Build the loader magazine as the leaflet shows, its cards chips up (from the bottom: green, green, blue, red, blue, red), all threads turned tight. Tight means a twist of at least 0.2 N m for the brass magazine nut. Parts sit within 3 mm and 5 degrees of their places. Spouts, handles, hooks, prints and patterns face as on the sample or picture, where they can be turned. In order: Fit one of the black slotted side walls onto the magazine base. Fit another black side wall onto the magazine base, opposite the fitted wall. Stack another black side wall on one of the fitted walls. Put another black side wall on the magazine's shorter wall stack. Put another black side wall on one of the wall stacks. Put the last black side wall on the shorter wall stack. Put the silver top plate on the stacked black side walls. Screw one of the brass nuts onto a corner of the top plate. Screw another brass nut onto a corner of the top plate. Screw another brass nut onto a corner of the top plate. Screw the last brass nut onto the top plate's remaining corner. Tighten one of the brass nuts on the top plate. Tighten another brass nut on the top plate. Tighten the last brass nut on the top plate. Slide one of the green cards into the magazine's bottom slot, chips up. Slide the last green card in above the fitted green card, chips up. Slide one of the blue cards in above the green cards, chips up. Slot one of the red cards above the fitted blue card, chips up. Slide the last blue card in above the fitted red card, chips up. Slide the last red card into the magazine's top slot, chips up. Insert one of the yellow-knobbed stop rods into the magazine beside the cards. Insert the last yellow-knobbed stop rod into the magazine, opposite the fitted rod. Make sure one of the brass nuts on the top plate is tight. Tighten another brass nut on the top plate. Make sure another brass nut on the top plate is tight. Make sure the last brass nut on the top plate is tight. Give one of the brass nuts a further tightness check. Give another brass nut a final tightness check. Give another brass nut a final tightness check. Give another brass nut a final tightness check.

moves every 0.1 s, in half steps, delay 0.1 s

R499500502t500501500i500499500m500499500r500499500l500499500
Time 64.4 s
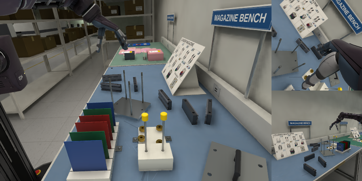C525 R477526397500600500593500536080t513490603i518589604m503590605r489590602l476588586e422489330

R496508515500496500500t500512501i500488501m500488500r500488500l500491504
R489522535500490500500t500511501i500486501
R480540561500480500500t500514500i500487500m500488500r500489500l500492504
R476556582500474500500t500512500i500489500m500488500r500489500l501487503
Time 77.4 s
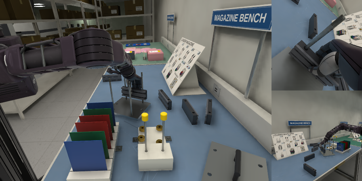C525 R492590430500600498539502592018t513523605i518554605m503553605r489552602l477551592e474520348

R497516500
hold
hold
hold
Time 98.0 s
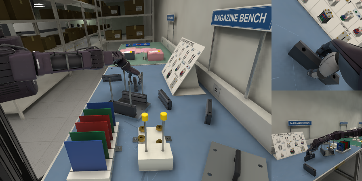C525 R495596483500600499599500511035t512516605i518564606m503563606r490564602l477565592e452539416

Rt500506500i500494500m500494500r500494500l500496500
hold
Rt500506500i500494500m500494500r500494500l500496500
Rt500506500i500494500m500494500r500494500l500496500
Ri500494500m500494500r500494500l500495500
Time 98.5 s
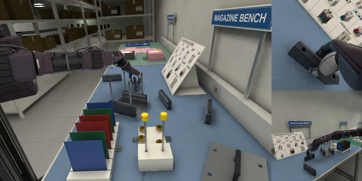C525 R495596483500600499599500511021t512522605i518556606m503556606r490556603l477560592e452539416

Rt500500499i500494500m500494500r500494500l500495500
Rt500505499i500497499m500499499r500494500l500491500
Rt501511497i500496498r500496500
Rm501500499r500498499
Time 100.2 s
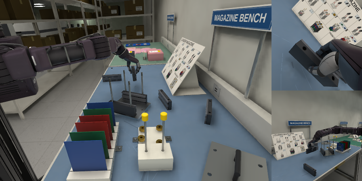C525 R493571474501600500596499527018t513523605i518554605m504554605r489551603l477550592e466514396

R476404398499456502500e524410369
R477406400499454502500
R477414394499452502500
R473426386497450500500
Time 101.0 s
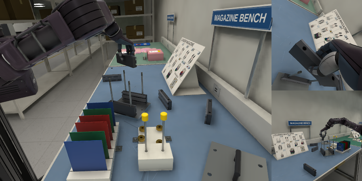C525 R484544431501600500564500577018t513523605i518554605m504554605r489551603l477550592e468502342

R472508375498456499500
R475512387500460500500
R480518421499472502500
R487524450499482502500
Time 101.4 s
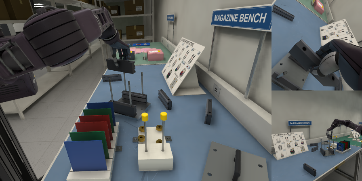C525 R480545408502600500541499591018t513523605i518554605m504554605r489551603l477550592e461511320

R494518479
hold
hold
R499500502
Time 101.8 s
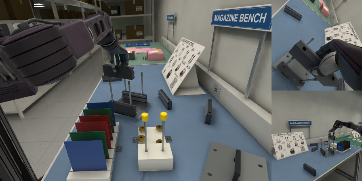C525 R479548404501600500536500593018t513523605i518554605m504554605r489551603l477550592e460513317

hold
R497502503
R497506503497500500500
R496510505496500499500
R499510504496502499500
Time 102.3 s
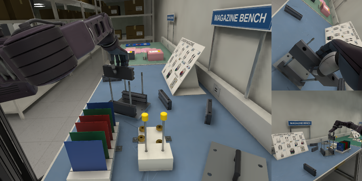C525 R479550404501600498536501593018t513523605i518554605m504554605r489551603l477550592e460513318

R497510503496502499500
R497512503
R497512503
R499512502
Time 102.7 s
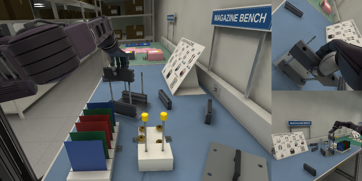C525 R479552405501600497537503593018t513523605i518554605m504554605r489551603l477550592e461513318

R497512500
R497510500
R499506502
hold
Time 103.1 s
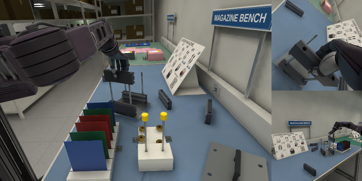C525 R479554404501600497537503593018t513523605i518554605m504554605r489551603l477550592e461514318

hold
hold
R496518502
R497540500
R497564500
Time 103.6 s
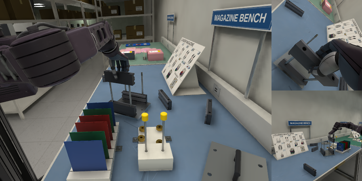C525 R479558405501600496537503593018t513523605i518554605m504554605r489551603l477550592e461516318

R499570502
R499574502m499499500r501497499
R497572500
R497566500e503518503
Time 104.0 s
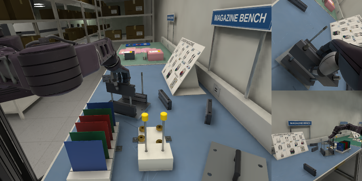C525 R479572404501600497537503593018t513523605i518554605m503554605r490551603l477550592e462521318

R497558500
R499542502
R499528502
R499512502
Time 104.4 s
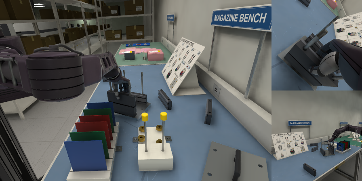C525 R479581404501600497537503593018t513523605i518554605m503554605r490551603l477550592e462523319

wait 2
R497502500t499505499i500498500r500499499
Rt500499500i500499500m500499500r500499500
Rt500498500i500502500m500502500r500502500l500502500
Rt500496500i500504500m500505500r500504500l500505500
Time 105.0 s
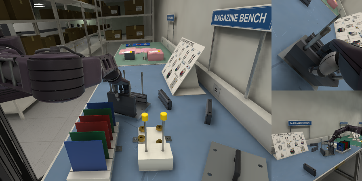C525 R479581404501600497537503593020t513521605i518555606m503554605r490552603l477550592e462524319

Rt500492500i500509500m500510500r500511500l500513500
Rt500494500i500507500m500508500l501510500
R499498502r500508499l500509500
Rl500505499
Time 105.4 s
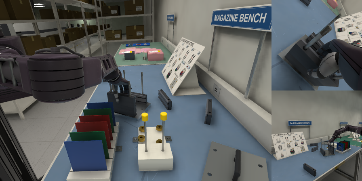C525 R479581404501600497537503593035t513515605i518563606m503563605r490562603l477562592e462524319

Rt500500499m501500500
hold
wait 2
R499488502
R499466502
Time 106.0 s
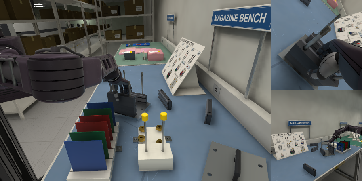C525 R479581404501600497537503593035t513515604i518563606m504563605r490564602l477565591e462524319

R499436502
R497412503
R497398503
R497394503
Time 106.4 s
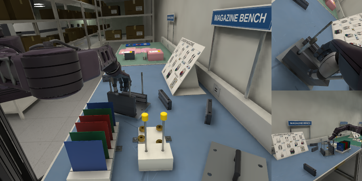C525 R479569404501600497537503593035t513515604i518563605m504563605r490564602l477565591e461519318

R497404500e493460502
R496420502
R497446500
R499472502
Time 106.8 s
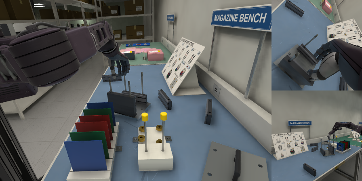C525 R479552404501600497537503593035t513515604i518563605m504563605r490564602l477565591e460513318

R499492502
hold
hold
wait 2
R497502503
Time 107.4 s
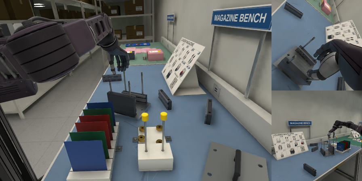C525 R479550404501600497537503593035t513515604i518563605m504563605r490564602l477565591e460512318

hold
hold
R499500502
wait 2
B501502505
B503505518
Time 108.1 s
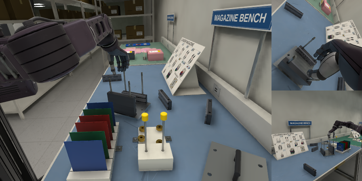C525 R479550405501600497537503593035t513515604i518563605m504563605r490564602l477565591e461512319

B507511536
B510515553
B512518563
R500500506 B512519565
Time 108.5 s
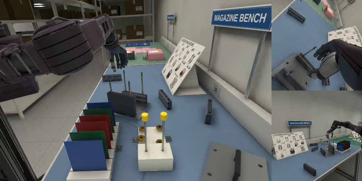C525 R476550423502600497526503597035t513515604i518563605m504563605r490564602l477565591e469512339

B511517558
B508513545
B505507526
hold
